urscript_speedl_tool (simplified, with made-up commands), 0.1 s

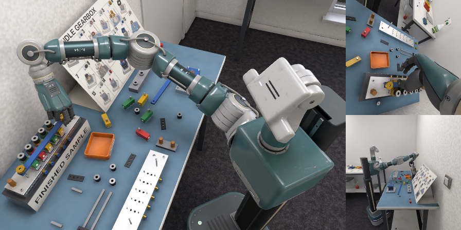R -357 713 550, -22 97 -1, 69 15 -71, 24, tips 15 27 124, 24 67 125, 6 66 125, -10 41 66, -22 39 59. Base. Camera 915, 0 79 61, 100 0 0

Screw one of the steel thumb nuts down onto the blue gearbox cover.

speedl(in_tool([-0.095, -0.103, 0.010, -0.03, 0.19, 1.66]), a=5)
rq_move(189)
set_thumb([0.000, 0.000, 0.000])
set_index([0.000, 0.000, 0.000])
set_middle([0.000, 0.000, 0.000])
set_ring([0.000, 0.000, 0.000])
set_little([0.000, 0.000, 0.000])
set_base([0.000, 0.000, 0.00])
